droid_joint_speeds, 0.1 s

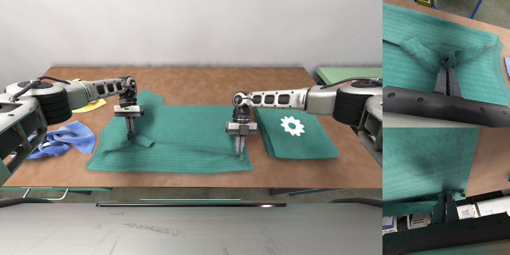R joints 70 32 -111 74 -66 91 -142, 314 -201 831, -73 0 -68, -1 -100 0, 5. L joints 68 25 -104 42 -73 103 -164, 402 272 833, -70 0 -71, 0 100 -1, 3. Torso joints 481. Base. Head 0 58. Camera 109 0 1339, 53 0 -85, 0 -100 0

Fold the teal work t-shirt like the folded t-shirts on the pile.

[-0.04, -0.18, 0.05, -0.44, 0.10, 0.23, -0.24, 0.94, 0.00, 0.00, 0.00, 0.00, 0.00, 0.00, 0.00, 1.00, 0.000, 0.000, 0.000, 0.00, 0.00, 0.00]
